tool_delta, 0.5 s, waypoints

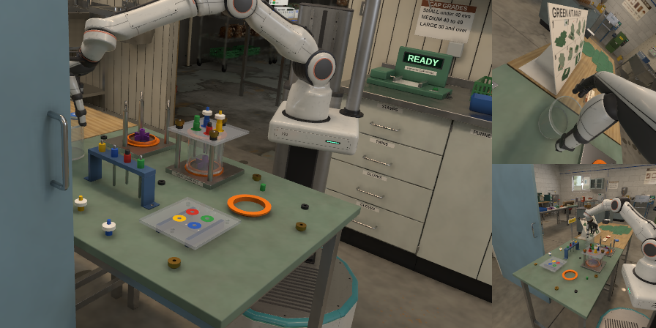R -503 478 1452, 0 100 1, -85 0 53, 128, tips 21 -8 177, 34 141 178, 9 141 178, -14 57 94, -31 55 84. Base. Camera 611, 4 37 93, 99 -11 0

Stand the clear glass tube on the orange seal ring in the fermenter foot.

R501501533500501500499t500500500i500500500m500500500r500500500l500500500 B500500500
